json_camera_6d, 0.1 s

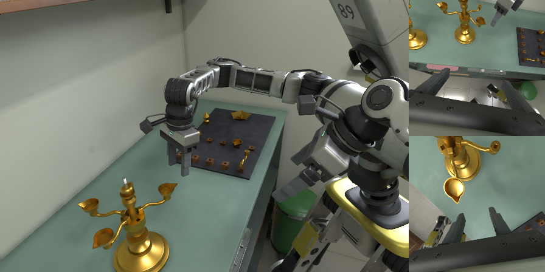R -70 81 751, -5 88 46, -63 -39 67, 51. L 161 74 523, -47 57 67, 50 -46 74, 110. Base. Camera 665, -3 -86 -52
{"right": {"position": [-0.070, 0.081, 0.751], "rotation": [-0.774, 0.256, -0.579, -0.630, -0.391, 0.670], "gripper": 0.051}, "left": {"position": [0.161, 0.074, 0.523], "rotation": [-0.727, -0.683, 0.067, 0.499, -0.459, 0.735], "gripper": 0.110}, "base": [0.000, 0.000, 0.000]}

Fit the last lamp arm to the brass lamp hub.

{"right": {"position": [-0.047, 0.064, 0.801], "rotation": [-0.713, 0.226, -0.664, -0.695, -0.355, 0.625], "gripper": 0.051}, "left": {"position": [0.161, 0.073, 0.523], "rotation": [-0.728, -0.683, 0.067, 0.498, -0.458, 0.736], "gripper": 0.110}, "base": [0.000, 0.000, 0.000]}
